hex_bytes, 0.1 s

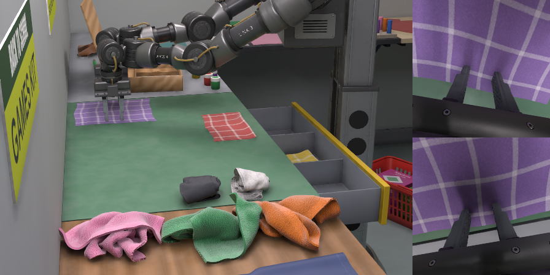R -331 623 2109, 0 100 0, -98 0 -18, 36. L -300 623 1915, 0 100 0, 98 0 17, 36. Base. Camera 1437, 0 34 94, 100 1 0

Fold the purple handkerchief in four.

800800800800800800ACB800800800800800800AD1800800800
